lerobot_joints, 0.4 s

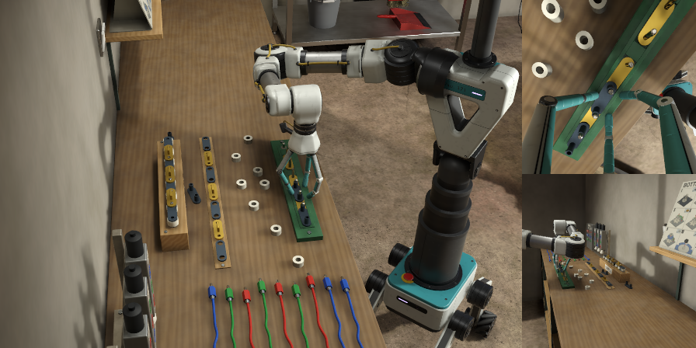R joints 72 70 -57 118 -93 102 87, 427 -286 33, 0 0 -100, -75 66 0, 44, tips 0 -29 200, 25 14 200, -24 14 199. Torso joints 274. Base. Camera 1627 476 1185, -63 -48 -61, -60 80 0
{"j1.pos": 71.7, "j2.pos": 69.5, "j3.pos": -57.5, "j4.pos": 117.5, "j5.pos": -93.2, "j6.pos": 102.3, "j7.pos": 86.9, "grip.pos": 25, "thumb_x.pos": 0.0, "thumb_y.pos": -28.6, "thumb_z.pos": 199.6, "index_x.pos": 24.5, "index_y.pos": 14.1, "index_z.pos": 199.7, "middle_x.pos": -24.2, "middle_y.pos": 13.6, "middle_z.pos": 199.4, "t1.pos": 274.2, "forward.pos": 0.0, "left.pos": 0.0, "turn_left.pos": 0.0}

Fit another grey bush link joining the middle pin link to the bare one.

{"j1.pos": 72.1, "j2.pos": 69.5, "j3.pos": -57.2, "j4.pos": 117.3, "j5.pos": -92.8, "j6.pos": 102.8, "j7.pos": 86.9, "grip.pos": 25, "thumb_x.pos": 0.0, "thumb_y.pos": -27.8, "thumb_z.pos": 199.7, "index_x.pos": 25.1, "index_y.pos": 14.4, "index_z.pos": 199.8, "middle_x.pos": -24.7, "middle_y.pos": 13.8, "middle_z.pos": 199.4, "t1.pos": 274.2, "forward.pos": 0.1, "left.pos": 0.0, "turn_left.pos": 0.0}
